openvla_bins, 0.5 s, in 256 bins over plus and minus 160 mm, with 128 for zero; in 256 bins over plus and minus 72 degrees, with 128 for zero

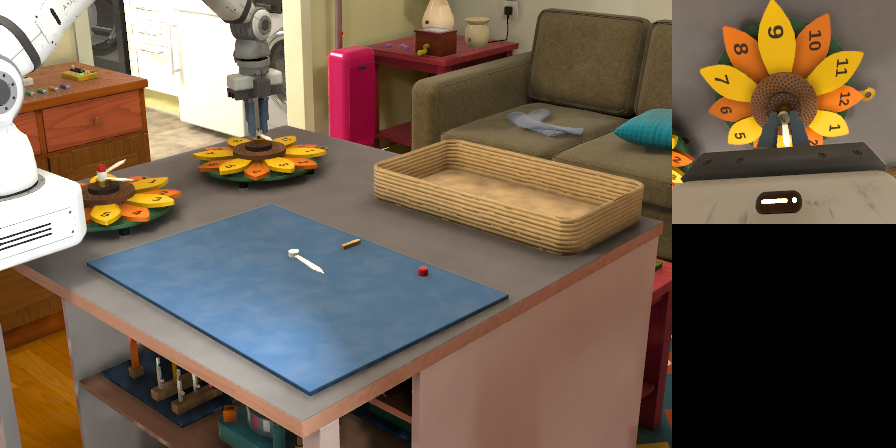R -169 -207 2009, 3 93 36, 86 -21 46, 17. Base. Camera 625, -2 -93 -36

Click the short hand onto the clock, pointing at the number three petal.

128 131 129 128 128 128 0 128 128 128
